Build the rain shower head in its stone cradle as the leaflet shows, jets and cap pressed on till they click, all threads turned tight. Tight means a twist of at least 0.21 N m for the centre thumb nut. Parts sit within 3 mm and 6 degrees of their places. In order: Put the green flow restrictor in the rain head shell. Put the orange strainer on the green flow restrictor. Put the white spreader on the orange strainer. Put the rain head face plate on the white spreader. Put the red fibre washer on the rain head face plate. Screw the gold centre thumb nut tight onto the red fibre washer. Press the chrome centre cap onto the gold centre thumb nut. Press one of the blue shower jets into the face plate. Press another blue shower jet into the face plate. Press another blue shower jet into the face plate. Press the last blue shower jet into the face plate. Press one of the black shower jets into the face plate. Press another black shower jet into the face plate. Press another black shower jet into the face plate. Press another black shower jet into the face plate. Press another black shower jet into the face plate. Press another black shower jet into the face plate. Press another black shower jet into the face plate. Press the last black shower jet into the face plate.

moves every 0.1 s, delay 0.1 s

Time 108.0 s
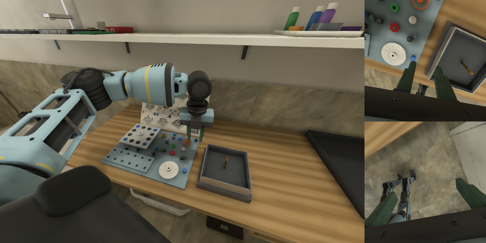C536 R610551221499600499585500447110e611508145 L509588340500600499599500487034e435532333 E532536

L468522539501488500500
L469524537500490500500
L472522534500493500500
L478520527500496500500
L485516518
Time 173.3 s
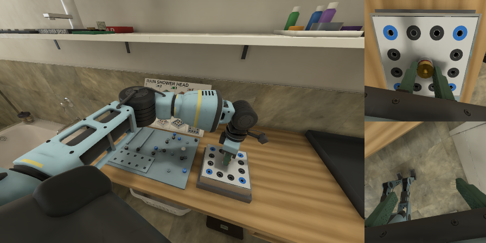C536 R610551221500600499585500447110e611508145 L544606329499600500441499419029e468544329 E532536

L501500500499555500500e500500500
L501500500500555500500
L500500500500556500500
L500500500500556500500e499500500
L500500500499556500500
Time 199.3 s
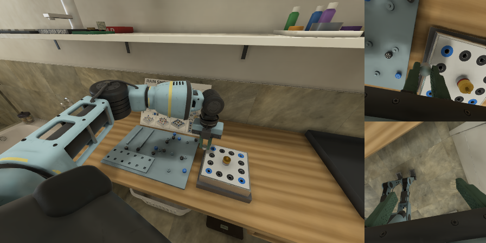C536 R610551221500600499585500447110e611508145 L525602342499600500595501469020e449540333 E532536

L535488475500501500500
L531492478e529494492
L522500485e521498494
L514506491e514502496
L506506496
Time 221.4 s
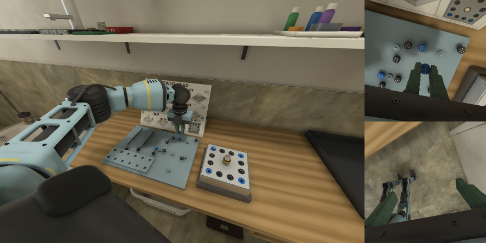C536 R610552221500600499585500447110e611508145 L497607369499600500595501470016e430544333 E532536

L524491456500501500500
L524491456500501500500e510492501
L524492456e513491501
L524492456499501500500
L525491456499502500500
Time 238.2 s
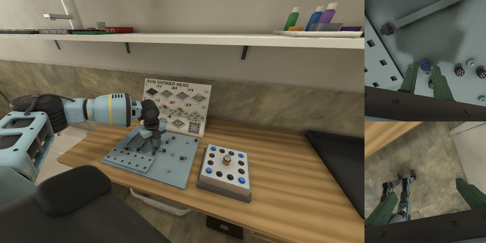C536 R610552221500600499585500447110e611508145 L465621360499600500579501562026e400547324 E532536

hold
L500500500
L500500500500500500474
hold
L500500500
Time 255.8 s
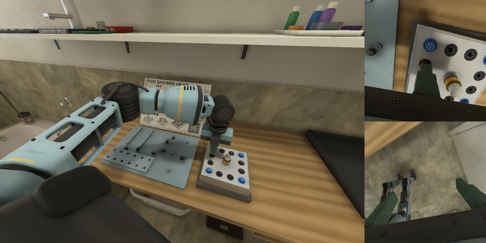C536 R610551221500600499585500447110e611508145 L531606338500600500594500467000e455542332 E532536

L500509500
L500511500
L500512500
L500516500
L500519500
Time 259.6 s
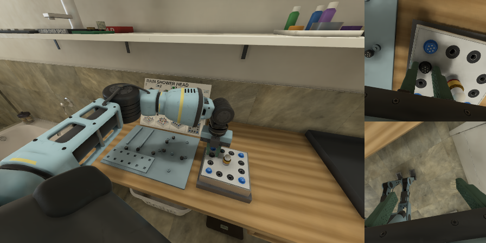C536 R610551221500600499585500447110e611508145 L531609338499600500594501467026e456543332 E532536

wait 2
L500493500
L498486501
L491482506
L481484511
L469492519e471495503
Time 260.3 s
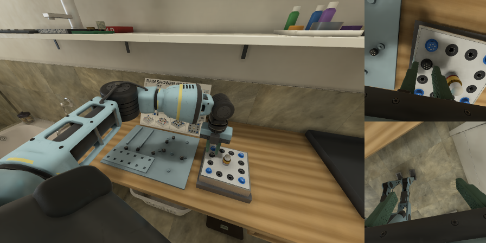C536 R610551221500600499585500447110e611508145 L530604339499600500594501467026e454541333 E532536

L460502524500499500500e464498502
L456509527e462503501
L457511527500499500500e462505499
L457513526500499500500e464506498
L458510526500498500500
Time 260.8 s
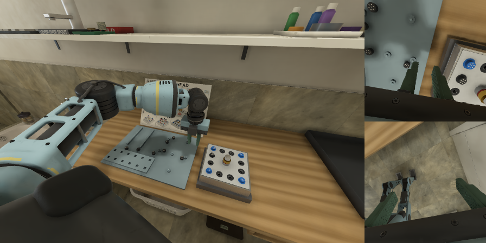C536 R610552221500600499585500447110e611508145 L507606353499600500595500468026e432541333 E532536

L457511526
L457511527
L459512525500499500500
L464513522
L473515517e487503496
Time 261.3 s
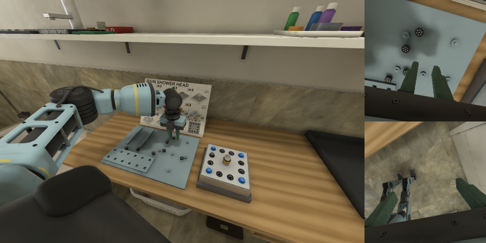C536 R610551221500600499585500447110e611508145 L486611366500600499596500470026e419545331 E532536

L483515511
L492509505
hold
L500500500
hold
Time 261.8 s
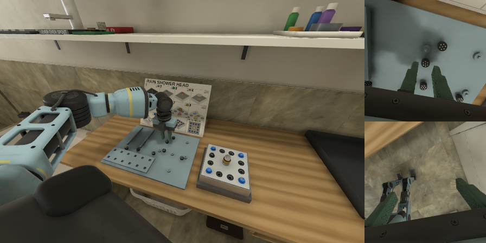C536 R610552221500600499585500447110e611508145 L478617371500600499596500471026e415547330 E532536

hold
hold
hold
L501500500
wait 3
L500507500
L499513500
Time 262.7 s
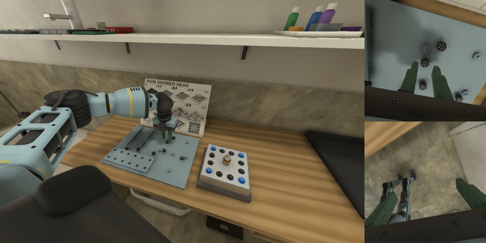C536 R610552221500600499585500447110e611508145 L478617371500600499596500471026e415547330 E532536

L499515500
L500513500
L501508500
L500503500
hold
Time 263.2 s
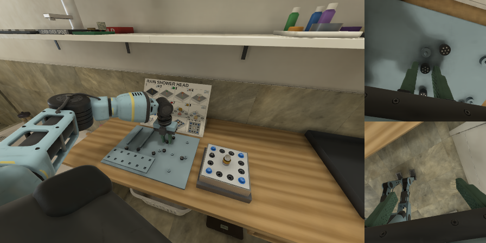C536 R610552221500600499585500447110e611508145 L478623371499600499596500471026e416549330 E532536

L500500500501500500474
hold
hold
hold
hold
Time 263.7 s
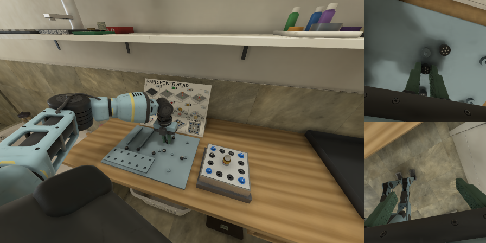C536 R610552221500600499585500447110e611508145 L478623371499600500596501471016e416549330 E532536

hold
L500490500
L501480499
L505473495
L512472490
L522475481e509487503
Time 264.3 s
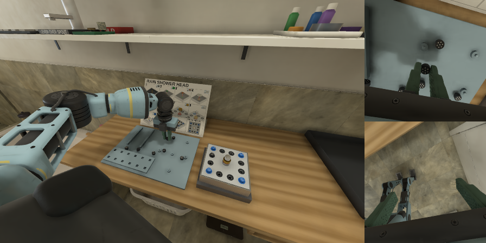C536 R610552221500600499585500447110e612508145 L481613369500600500596500471016e415546330 E532536

L531481474e516488505
L537486469499501501500
L538488468
L538489468500501500500
L537490468500501499500e527493504
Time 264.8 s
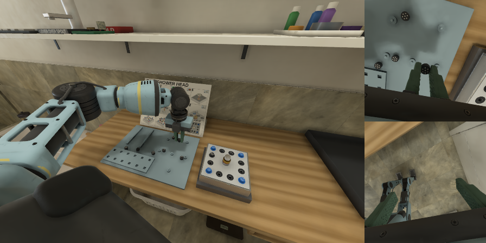C536 R610551221500600499585500447110e611508145 L497605355499600500595501470016e423541332 E532536

L538490468500502499500e529492503
L538490468e531492502
L538492467499501500500
L537494468
L533502472500501500500
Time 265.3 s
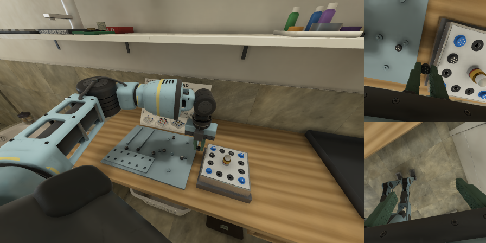C536 R610552221500600499585500447110e611508145 L518600337499600500595501468016e440538334 E532536

L527511477
L517516486
L508517494
L502511499
L500504500
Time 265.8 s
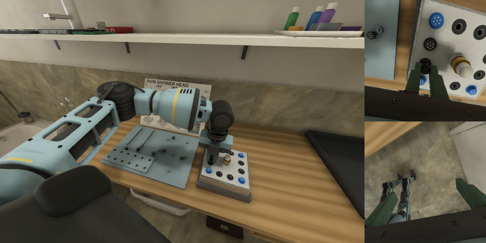C536 R610552221500600499585500447110e611508145 L528607329499600500594501467016e452541333 E532536

hold
hold
L500502500
L499504501
L499506500
L500507500e501500500
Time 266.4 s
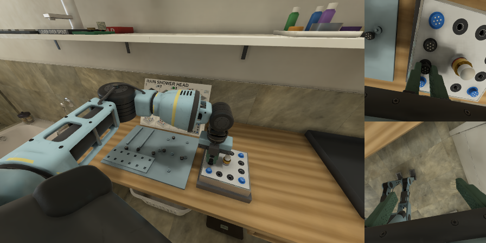C536 R610552221500600499585500447110e611508145 L528608329499600500594501467016e452542333 E532536

L500509500
L500509500
L500511500
L500514500
L500515500
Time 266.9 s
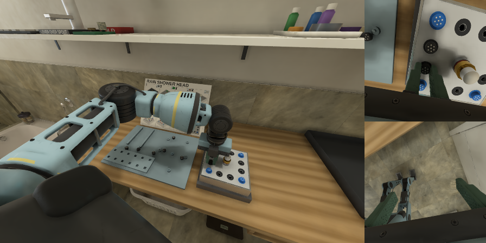C536 R610551221500600500585500447110e612508146 L528610329500600501594501467016e453543334 E532536

hold
hold
hold
L500506500
L500500500
L500499499
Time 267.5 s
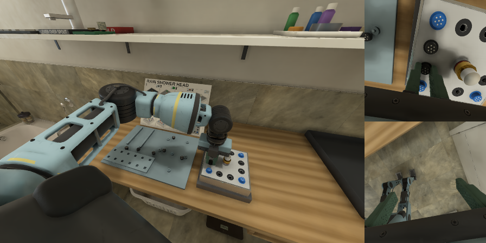C536 R610552221500600499585500447110e612508146 L528610329499600500594501467016e453543333 E532536

L500498499
hold
hold
L500498500499500500510
hold
hold
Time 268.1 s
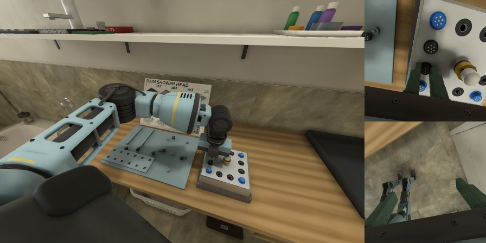C536 R610551221500600499585500447110e611508145 L528610329499600500594501467020e452543333 E532536

hold
L500501500
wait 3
L500494500
L498486500
L489481504
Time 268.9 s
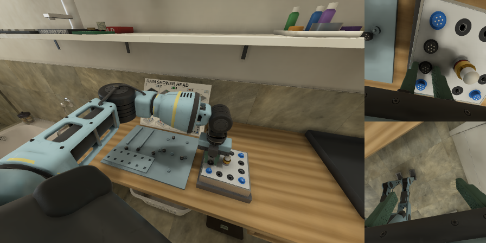C536 R610551221500600499585500447110e611508145 L528609329499600500594500467026e452542333 E532536

L476482508
L462490513e463491501
L452501517500499500500
L448509519
L448512518500499501500
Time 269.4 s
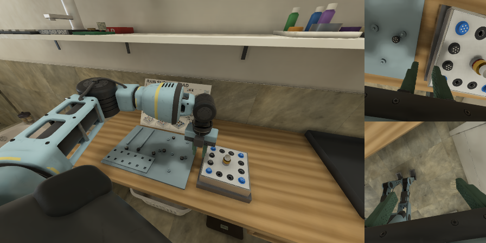C536 R610552221500600500585500447110e611509145 L513603334500600500595500468026e437539334 E532536

L449511518500498501500
L449511518e455504489
L449511518500499500500e456503486
L449510518500499500500
L450511517
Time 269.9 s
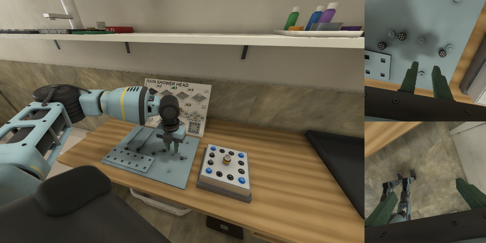C536 R610552221499600499585500447110e611508145 L485608344499600500595500470026e411542328 E532536

L455514516500499501500
L466515513
L478515508
L489510504
hold
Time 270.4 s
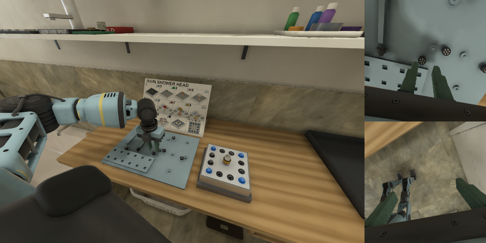C536 R610551221500600499585500447110e611508145 L464616351499600499596501471026e396546321 E532536

L500500500
hold
L500501500
L501507500
L501513500
L501515500
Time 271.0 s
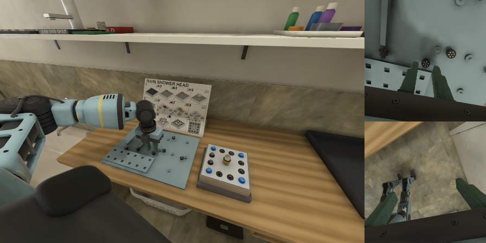C536 R610551221500600499585500447110e611508145 L463618351499600500596501471026e395547321 E532536

L500512500
L500507500
hold
hold
L500500500500500499473
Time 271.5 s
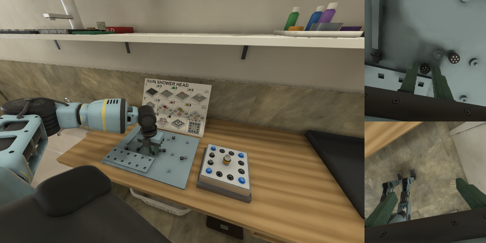C536 R610551221500600499585500447110e611508145 L463623351499600500596501471026e396548321 E532536

hold
L500500500500500500500
hold
hold
hold
L500490500
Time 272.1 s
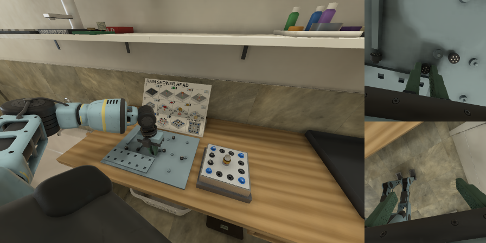C536 R610552221500600499585500447110e611508145 L463623351499600500596501471016e396548321 E532536

L501480499e498491499
L507474496
L515473492
L528477486
L539482481
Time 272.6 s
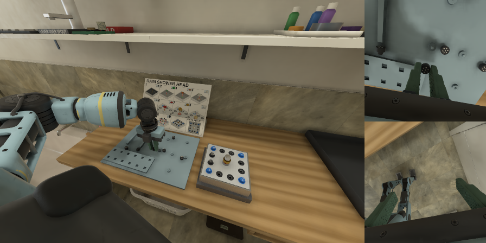C536 R610551221500600499585500447110e611508145 L466613350499600500596501471016e397545321 E532536

L545487478500501500500e534492517
L546490477e537492516
L546492476500501500500e540494515
L545492477e541494513
L545492477499501500500e543494511
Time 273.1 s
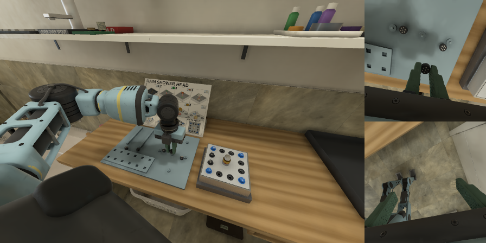C536 R610551221500600499585500447110e611508145 L490605338499600500595501470016e414541330 E532536

L546490477e544493508
L546492477500501499500e544496506
L546492477500502499500e546495503
L545493477e547495500
L545493478
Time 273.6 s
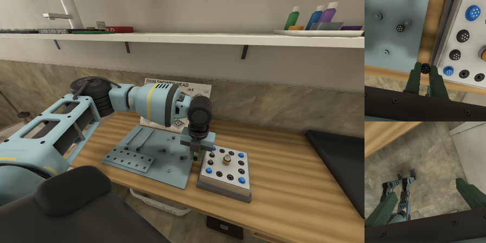C536 R610551221500600499585500447110e611508145 L517600325499600500595501467016e444537333 E532536

L540504479
L533511483
L521516490
L509517496
L502511499
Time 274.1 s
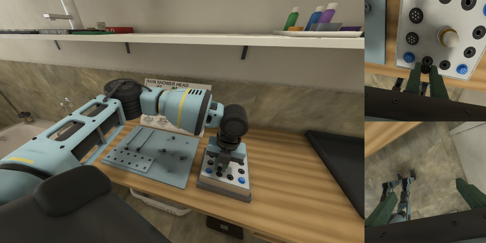C536 R610552221500600499585500447110e611508145 L534604316499600500594501467016e459540332 E532536

hold
L500500500500501500500
hold
hold
L499502500
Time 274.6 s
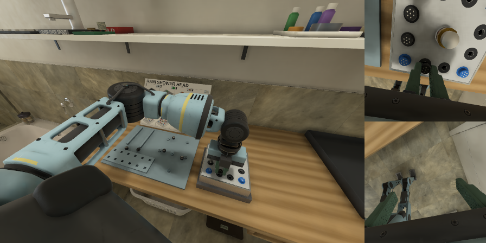C536 R610552221500600499585500447110e611508145 L534607316499600500594500467016e460541332 E532536

L499505500
L499507501
L500507501
L500508500
L500509499e502501500
